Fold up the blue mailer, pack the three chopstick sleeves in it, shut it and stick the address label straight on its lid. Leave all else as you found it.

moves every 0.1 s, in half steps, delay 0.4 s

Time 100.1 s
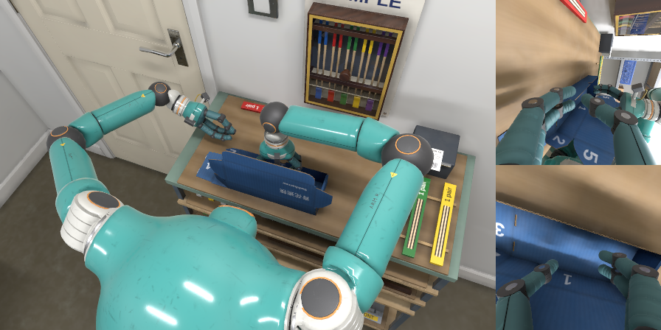C557 R493737393500600500600500498060t500461645i512538647m488538646e557665352 L460734429584541465538409485008t500513645i512488647m488488647e360696397

R500530500
R500522500
hold
R502516499
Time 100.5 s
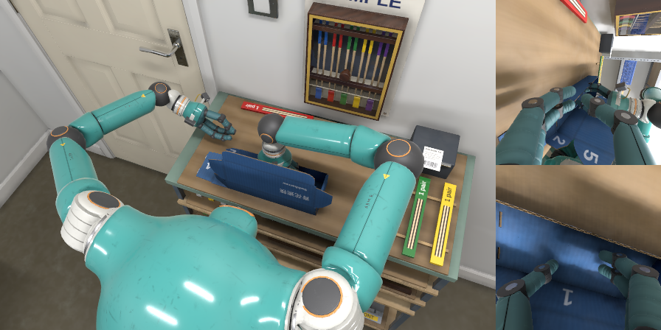C557 R493746393500600500600500499060t500461645i512538647m488538646e554671354 L460734429584541465538409485008t500513645i512488647m488488647e360696397

Rm500499501
hold
hold
hold
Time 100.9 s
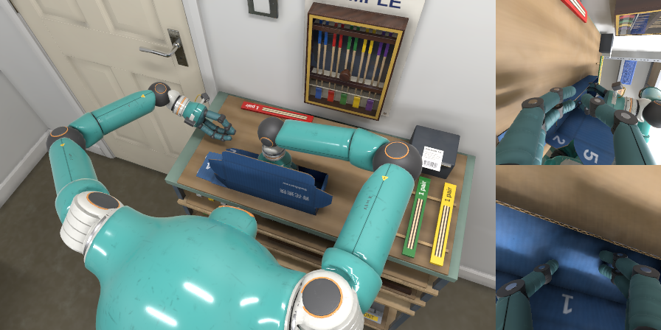C557 R492749393500600501600500499060t500462645i512539646m488538646e554673354 L460734429584541465538409485008t500513645i512488647m488488647e360696397

Rt500499501i500498501
L501498504
L501496504
Rm500499501 L502496503
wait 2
Rm500499501 L500504500499500498500
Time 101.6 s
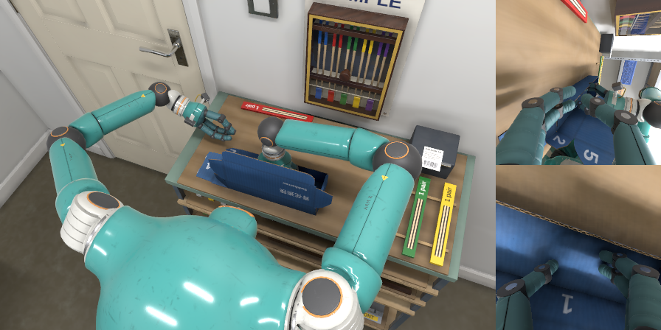C557 R492749393500600501600500499060t500461645i512538647m488538646e554673354 L460734429584541465538409485008t500513645i512488647m488488647e360696397

R502518499 L504528495498500494500
R500522500 L505554486497498490500
L495554474496498491500
L483538463498500494500
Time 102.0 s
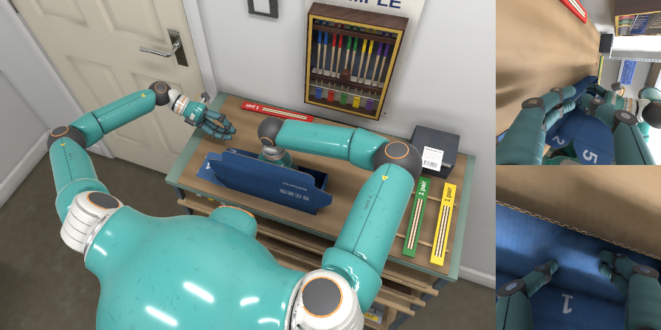C557 R492749393500600501600500499060t500461645i512538647m488538647e554673354 L461734429584541465538409485008t500513645i512488647m488488647e360696397

R502522499i500498500 L486520448
L499508438
Ri500497500 L520500443
L543500453
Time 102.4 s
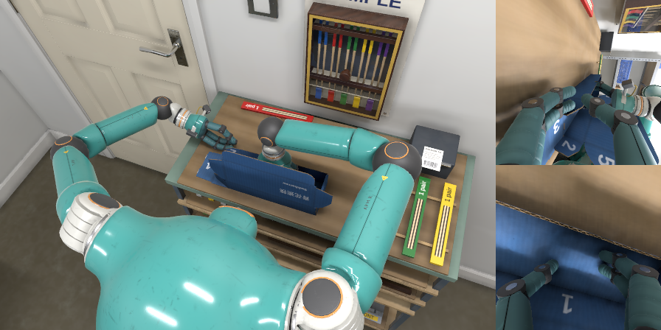C557 R492749393501600501600499499060t500461645i512538647m488538647e554673354 L460743424587535465532406487008t500513645i512488647m488488646e359703394

L559500479
L556500498
L505500506e504496505
Rt500499501 L446500505e467480482
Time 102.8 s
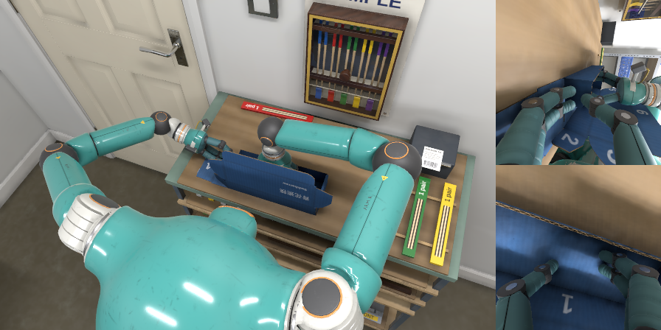C557 R492749393500600501600500499060t500461645i512538647m488538647e554673354 L462745412587534465532406487007t500512645i512488647m488488646e353703389

Rt500499501m500499501 L416500505e449476468
L411500501e447476465
L411502481e442470458
L416500460e440462452
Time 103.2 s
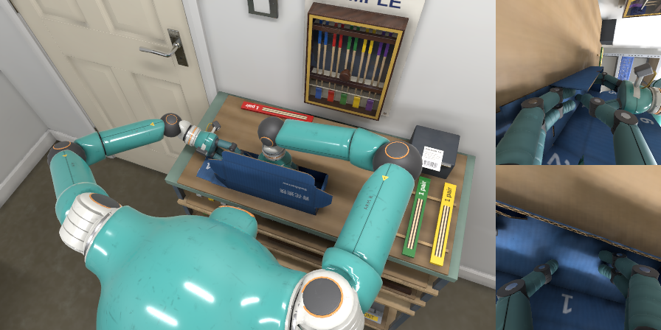C557 R492749393500600501600500499060t500461645i512538647m488538647e554673354 L467745410587534465532406487007t500513645i512488647m488488646e357705392

L434500437e443458450
L458502424
L499502431
Rt500498500 L529500451
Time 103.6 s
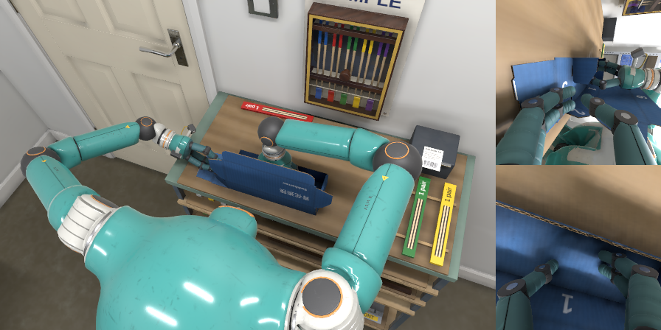C557 R492749393500600501600500499059t500461646i512537647m488538647e554673354 L447745408587534465532406487007t500513645i512488647m488488646e345699384

L540502493
L539502529
Rm500498501 L543502545
Ri500499501 L549500543
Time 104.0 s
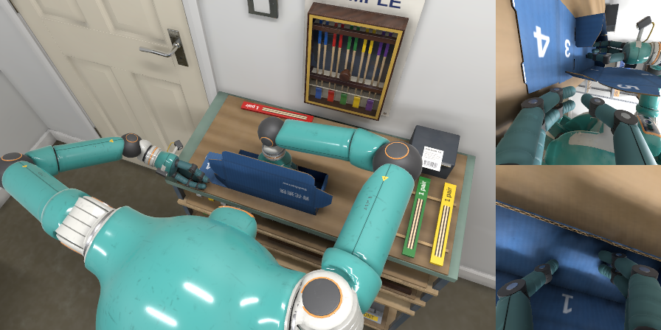C557 R492749393500600501600500499059t500461646i512537647m488538647e554673354 L442745392587534465532406487008t500513645i512488647m488488646e335692375

L556500525
L561502505
L556502478
Rt500498501 L539500466e514502512
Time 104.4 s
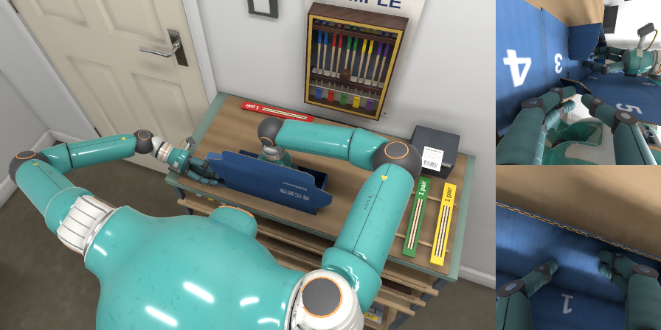C557 R492749393501600501600499499059t500461645i512537646m488538646e554673354 L451745398587534465531406487007t500513645i512488647m488488646e340697379

Ri500500501 L499500496
Ri500500501m500499501 L462500536498500501500
Ri500501500 L441500544502500509500
L440494537504500519500
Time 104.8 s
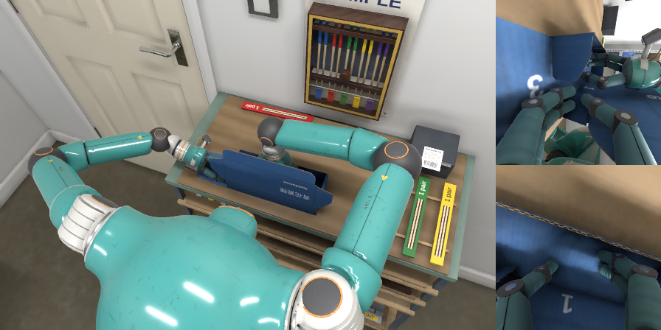C557 R492749393501600501600499499059t500461645i512537647m488538647e554673354 L463745396587534465531406487007t500513645i512488647m488488646e348702385

Rt500498501 L451490531509500528500
Rt500498501 L464488529509502533500
L467490529508502534500
L468490531509502536500
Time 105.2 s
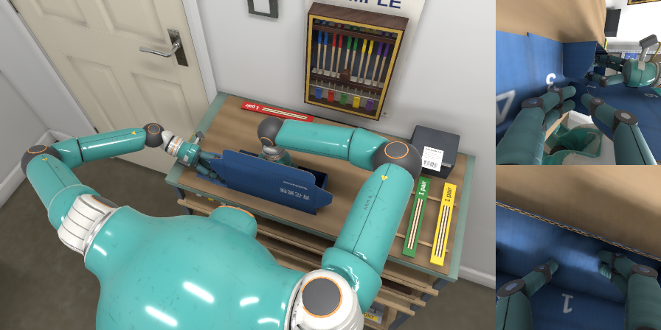C557 R492749393501600501600499499059t500461645i512537647m488538647e554673354 L454744401585539465536408486008t500513645i512488647m488488646e346698385

Ri500501500 L468488531511502534500
Rm500498500 L470488530511502534500
L470490530508500534500
L471492529508500531500
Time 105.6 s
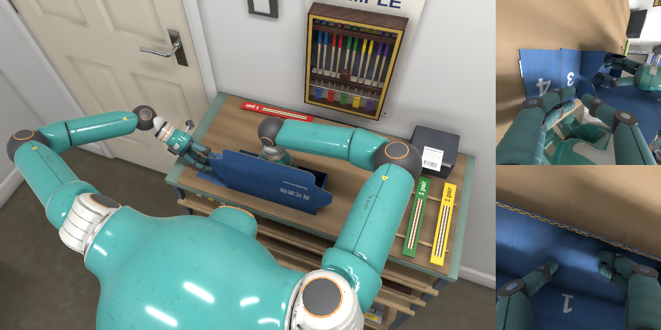C557 R492749393500600501600500499059t500461646i512537647m488538647e554673354 L446742408573560468557420480008t500513645i512488647m488488646e344685387

L482496519507500520500
L493498508
Rm500498501 L500500503
hold
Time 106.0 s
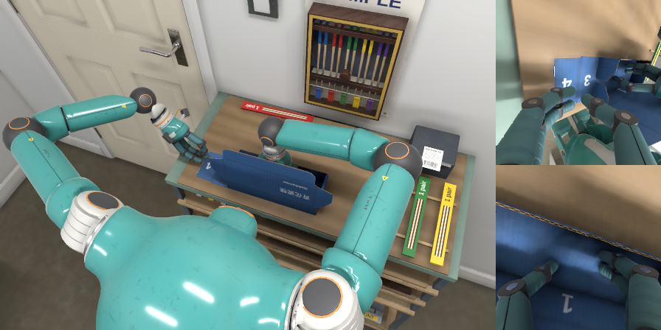C557 R492749393500600501600500499059t500461646i512537646m488538646e554673354 L438740414555579472575439474008t500513645i512488647m488488646e346676389

hold
Rt500497500i500501501
hold
L501504502
Ri500502501m500498501 L501506502
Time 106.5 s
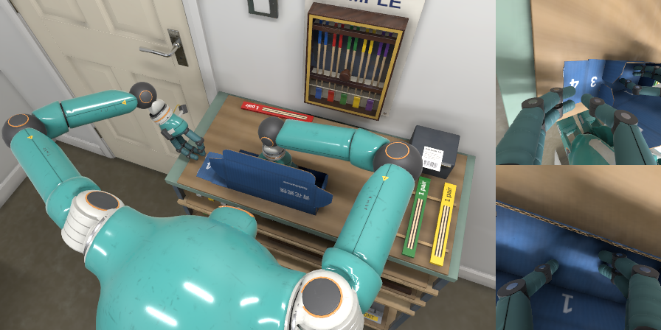C557 R492749393500600501600500499059t500462646i512537646m488538646e554673354 L437739416550583474578444473008t500513645i512488647m488488646e347674390

L500504500498500501500
hold
hold
L500502503
L502514503502502503500t500509500i500492500m500492500
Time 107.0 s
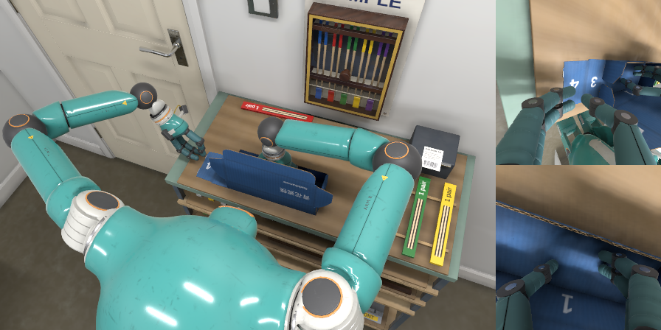C557 R492749393501600501600499499059t500461645i512537646m488538646e554673354 L437740415550582474578444473008t500513645i512488647m488488646e347675390

R502526499t500498501 L507536502504504509500t500511500i500490500m500490500e515510514
L511546502504504512500m500491500e520514517
L508540501
Ri500503500 L507526500
L512514496i500498500
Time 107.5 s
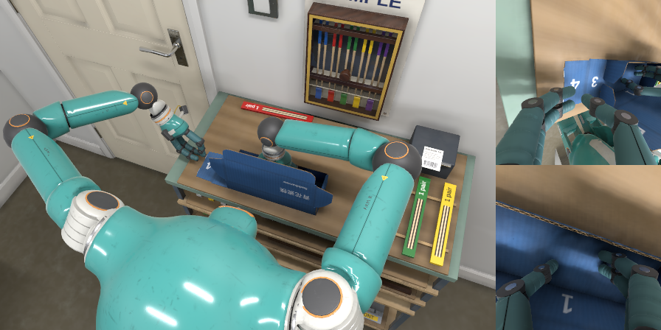C557 R492749393501600501600499499059t500461645i512537647m488538646e554673354 L437741415549583474579445472011t500514645i512487647m488487646e347675391

Ri500503501 L520510493i500495501
Rt500497501 L521508492m500497501
L520504493496500495500i500495502
Rm500496501 L514498495492500486500
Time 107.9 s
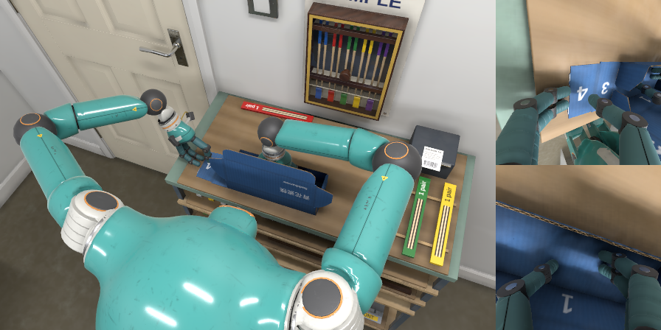C557 R492749393500600501600500499059t500461645i512537647m488538646e554673354 L438748415544586475581450469026t500523645i512481646m488479646e350678393

Rt500496501 L510490497490500480500i500499502
L508484497491500482500i500501502m500503500
L509480496492500483500i500504501m500506499
Rt500496501 L512478496492500483500i500507500m500508498
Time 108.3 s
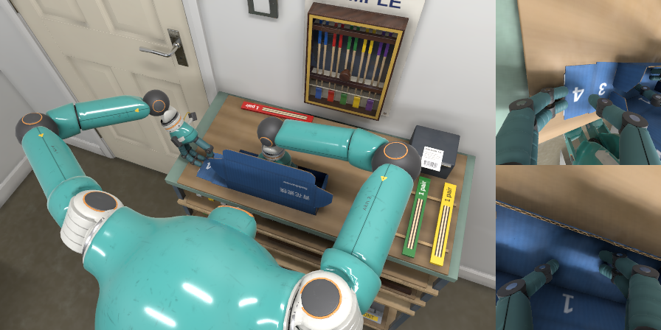C557 R492749393500600501600500499059t500462645i512538647m488539646e554673354 L440748414544586476581450470030t500524645i512476645m488476646e351678394

Rt500496501m500496501 L514478495491500482500i500511499m500505499
L516478495490500480500i500515498m500501500
Rt500495501 L521484492489500476500i500520496
Ri500502500m500495501 L524490489486500468500i500524495
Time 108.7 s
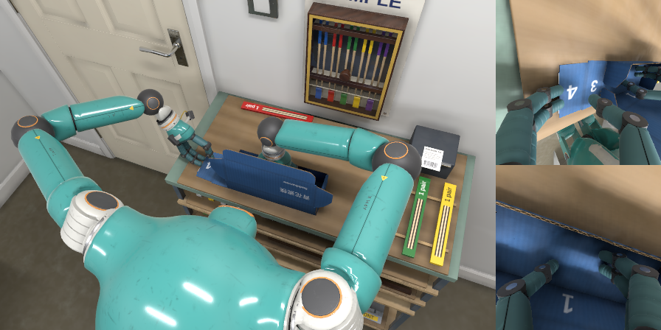C557 R492749393500600501600500499059t500462645i512538647m488538647e554673354 L441744414553580472575440473036t500524645i512468649m488474647e349678392

L529496489485500466500i500529494
R500528500 L535502484485500466500i500533493
Rt500492501i500499500m500492500 L535506484487502472500i500533493
Ri500498500 Li500513498
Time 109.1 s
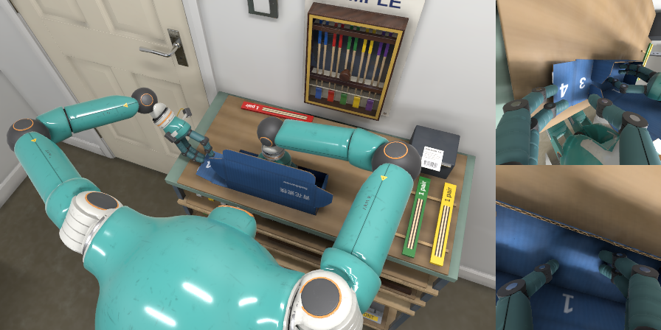C557 R492749393501600501600499499059t500462645i512538647m488539647e554673354 L442740414561573469569432477037t500524645i512461649m488478647e347679390

Ri500498500m500494501 Li500494503
Li500486504
hold
hold
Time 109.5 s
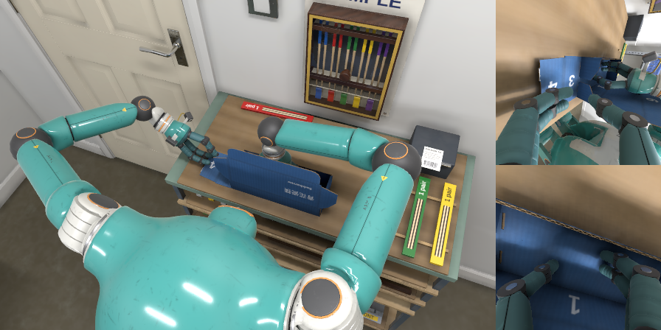C557 R493749394500600501600500499061t500461645i512539647m488538646e554673354 L447739411576555464553417484023t500524645i512488643m488478647e346686388

Rt500496502 Li500496501
L497504502502500506500i500498501
Rt500497502i500498501 L492506506506502518500
Rt500496501i500499500m500495501 L489504508510502527500
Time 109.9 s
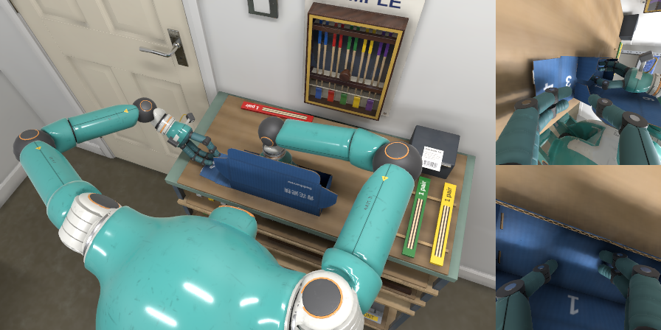C557 R493749394500600501600500499061t500460645i512538646m488537646e554673354 L447739411577553464551415485027t500524645i512481646m488478647e346687388

L488504511513502530500
Ri500500499 L487506510513502530500
Ri500501500 L486506511513502530500
Rt500497500i500501500 L486514511511504529500
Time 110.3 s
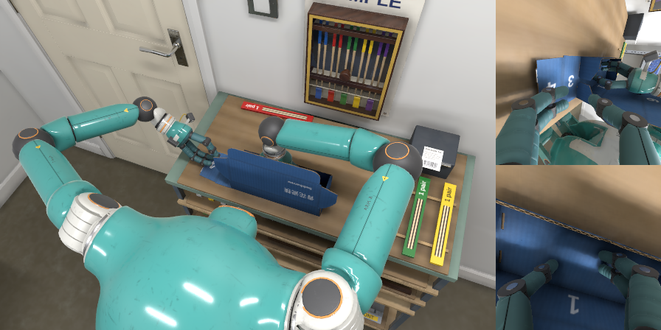C557 R493749394500600501600500499060t500461646i512538647m488538647e554673354 L446740412573558464556419483029t500524645i512477647m488478647e346685389

L484526512511504529500
L489534508509502523500e515494514
L498532504506500511500
L504524499502500503500
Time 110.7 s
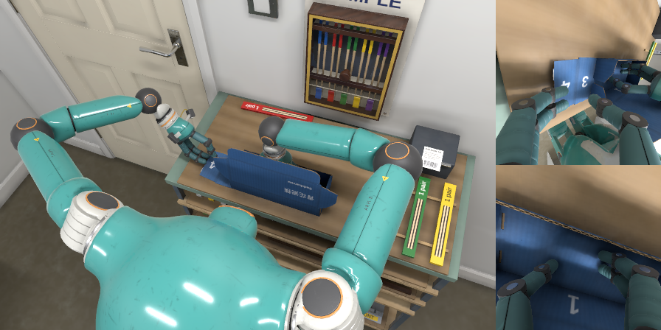C557 R493749394500600501600500499060t500461646i512537646m488538647e554673354 L443741413557576470572436474029t500524645i512477647m488478647e349679392

Rm500496501 L509512498
L512508496
Rt500498501 L514506495i500497501m500499500
L512506496i500496501
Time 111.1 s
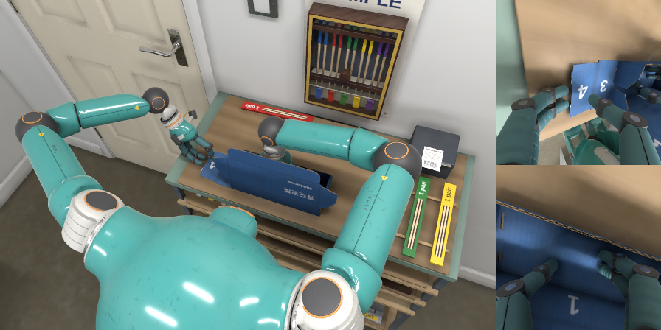C557 R493749394501600501600499499060t500460645i512538646m488538647e554673354 L441747415544586474581449469029t500524645i512477647m488478647e352678394

hold
Lm500499500
Li500497502
hold
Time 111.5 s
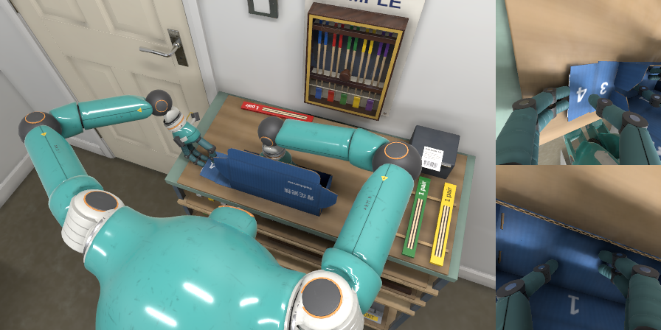C557 R493749394501600501600499499060t500461645i512538646m488538647e554673354 L442748414544586475581450469027t500524645i512480646m488479646e353678395

hold
L504498499492500489500
Rm500494500 L503490500489500478500i500497503m500500501
L503484500490500480500i500498502
L506478501494500485500i500500501m500503500
Rm500494501 L509478498494500485500i500502499
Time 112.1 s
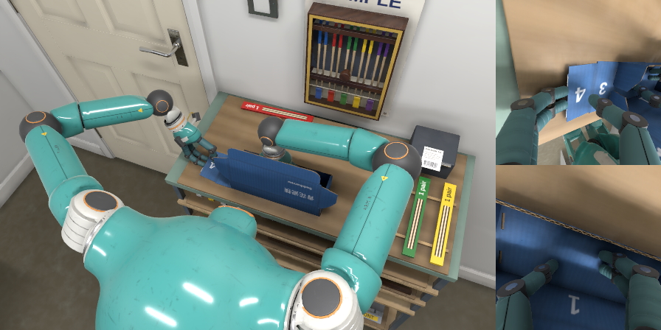C557 R492749394500600501600500499060t500461645i512538646m488538647e554673354 L443748414543587476581451469029t500524645i512478646m488477646e353678395

L509480498492500483500i500503499m500505499
Ri500500501 L509482498491498482500i500504499
L512486499489498478500m500504499
L513492498488498474500i500502499
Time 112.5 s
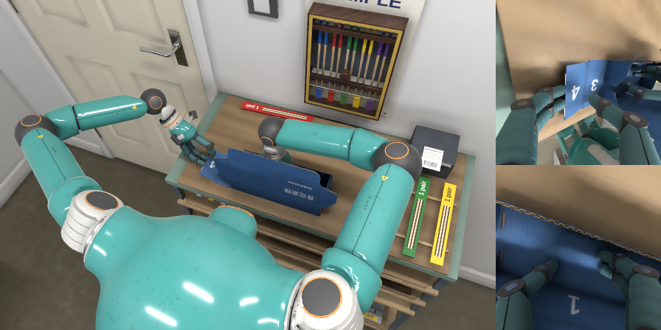C557 R493749394500600501600500499060t500461645i512538646m488538646e554673354 L443744414553579471575440472033t500524645i512473648m488474648e350679393

Rt500498501 L513496498487498472500
Rm500494501 L515502496489498476500
L516510495492498483500m500501500
hold
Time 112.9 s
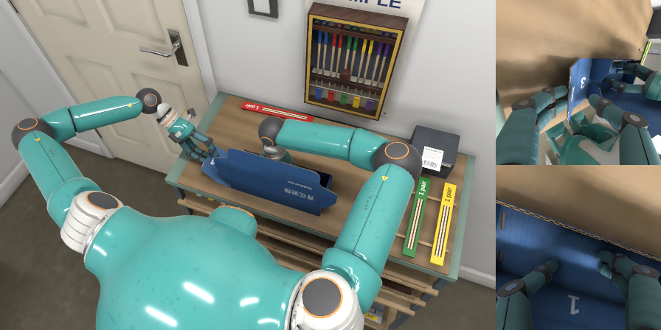C557 R493749394500600501600500499060t500461645i512537646m488538646e554673354 L445740413564570467566429477029t500524645i512477647m488478647e348680391

L503504500498500497500
L501502502
Lm500501500
Lm500500499
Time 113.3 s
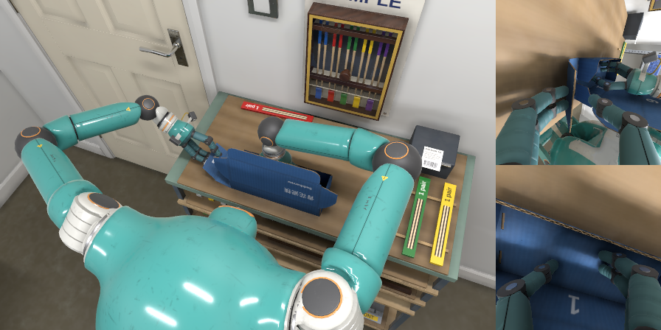C557 R493749394500600501600500499060t500461646i512538647m488538647e554673354 L448739412575555464553417483028t500524645i512478647m488479646e347687390

Lm500499500
L503502500501500504500t500504500i500495500m500495500
Ri500501500 L513504498506502515500t500513500i500487500m500486500
L524508495512502526500t500518500i500482500m500477499
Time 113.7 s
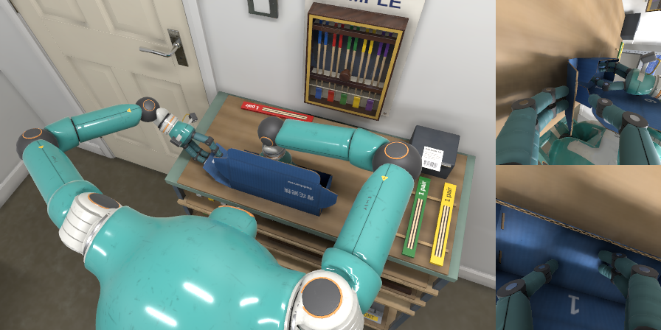C557 R493749394500600501600500499060t500461646i512537647m488538647e554673354 L449740412576554463552416484028t500524645i512478647m488479647e348687390

Rm500493500 L530510493511502524500m500478499
L528508491506500515500i500491500m500489500
L528494491498500501500i500495500m500500501
Rt500499500 L528478491494500489500m500504501e506500505
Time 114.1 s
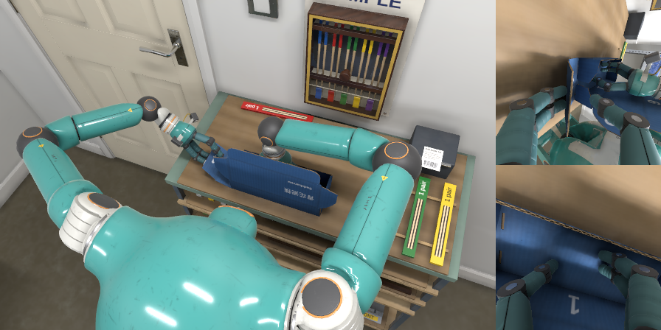C557 R492749394500600501600500499060t500461646i512538647m488538647e554673354 L450740411573558464556419482038t500528645i512473647m488473647e349686391

L519482496m500504500
L507494500499498496500i500501500m500504500
Rt500499501 Li500502500m500504500
Lm500504500
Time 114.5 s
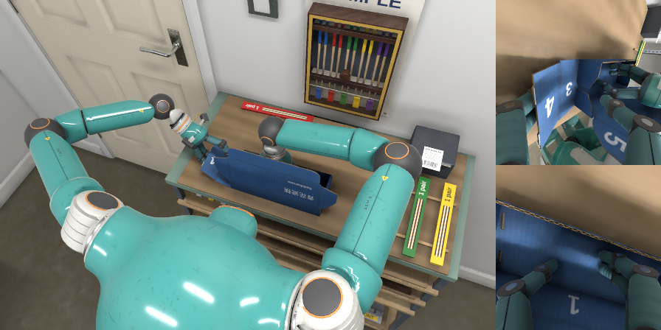C557 R493749394500600501600500499060t500461646i512537646m488538646e554673354 L455741409565568467565427477068t500542645i512458647m488454646e353684395

Li500502500m500504500
Rm500493501
hold
Rt500499501 Lm500503500
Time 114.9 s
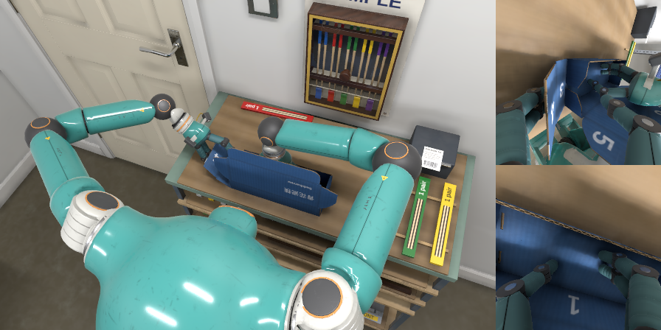C557 R493749394501600501600499499060t500461645i512537646m488538646e554673354 L458738408569564466561423479068t500542645i512457647m488457647e353684395

Ri500501501 L505498504498502497500
L518490507496502491500
L527484510492500483500
L529482509490500480500
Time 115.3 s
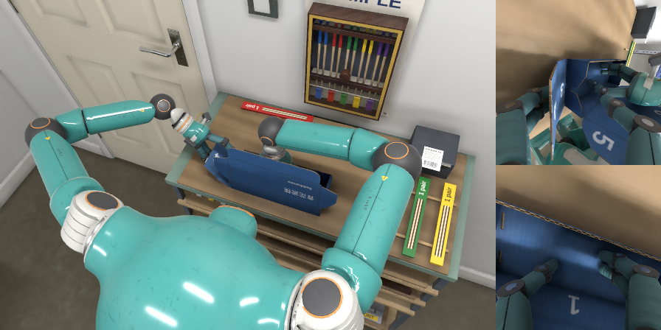C557 R493749394500600501600500499060t500461645i512538646m488538646e554673354 L458738408569564466561423479066t500542645i512459647m488459647e353684395

L526482505489500478500
L527486503489498476500
L524492502491498477500
Rm500492500 L515496504493498488500
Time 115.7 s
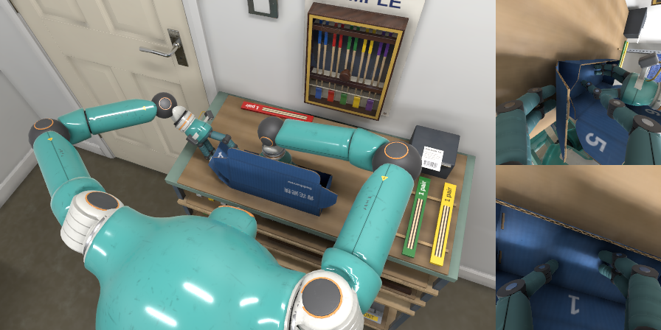C557 R493749394500600501600500499060t500461646i512538647m488538647e554673354 L462736409573558463555419481066t500542645i512459647m488459647e355687396

hold
Ri500501500
Lm500502500
Li500502500
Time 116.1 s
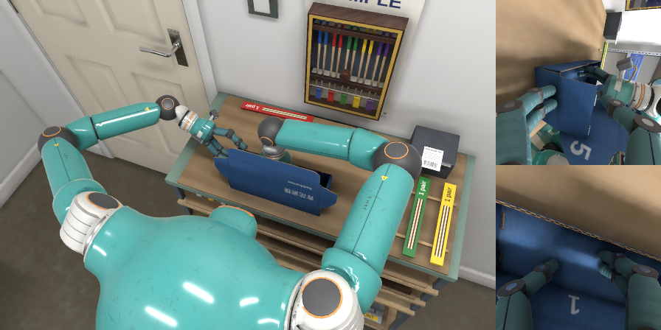C557 R492749394501600501600499499060t500461646i512538647m488538647e554673354 L467732409581542460541410488066t500542645i512459647m488460647e356694395

hold
L501502502498500494500t500494500i500506500m500507500
L494504502493498480500t500488500i500512500m500512500
L488508501489496471500t500488500
L490508500488496474500t500488500i500512500m500512500
Rm500491500 L496510501491498482500t500501500i500512500m500512500
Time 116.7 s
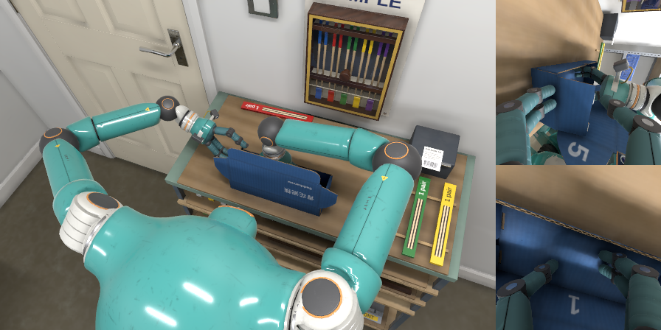C557 R492749394500600501600500499060t500461646i512538647m488538647e554673354 L467732409582541460540409490067t500542645i512458647m488459647e356694395

L503512500498500494500i500513500m500512500
L507514500501502504500t500490498i500505499m500505499
L510512500505502514500t500489498i500501499m500501499
L512512499508502521500t500488498i500501499m500501499
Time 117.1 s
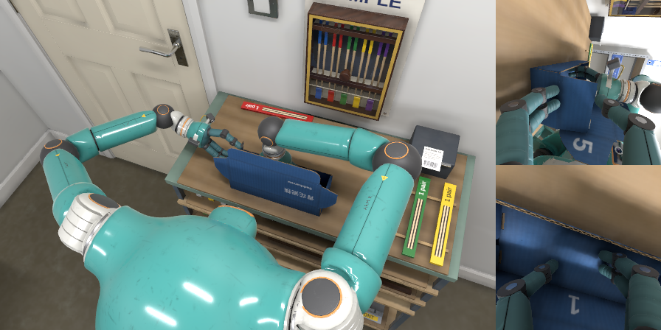C557 R492749394500600501600500499060t500461646i512538647m488538647e554673354 L465732410588527460528404495052t500533646i512464647m488464647e354702390

L513512498510502527500t500490499i500502500m500502500
L512516499512502533500t500489498
L513520500515502536500t500487497i500502500m500502500
L511524502515502536500t500485497i500502500m500502500
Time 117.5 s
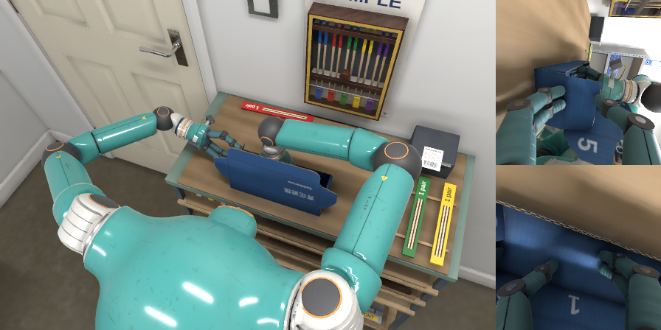C557 R492749394500600501600500499060t500461646i512538647m488538646e554673354 L465734410588527460528404495041t500531645i512472646m488473646e355702391

L510524503515502536500
L510526503515502536500
Rm500490500 L508524501513500535500t500480496e535460527
Ri500500501 L508520501512500533500
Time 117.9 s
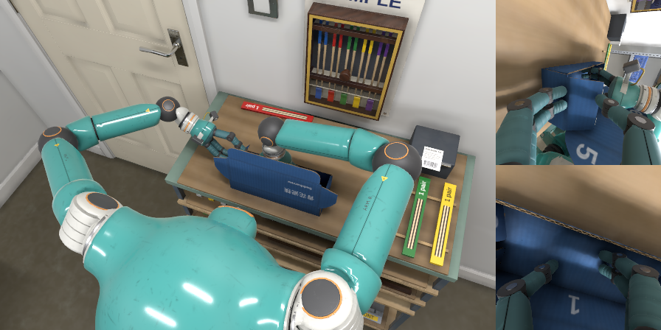C557 R493749394500600501600500499060t500461646i512538647m488538646e554673354 L467735409578550462548413486042t500535646i512475645m488476645e357692396

L510516500512502533500t500480495i500504500m500505500
L510516500514502532500
L512514499514500532500t500483495i500507499m500507499
L510514500514500532500i500508499m500509499
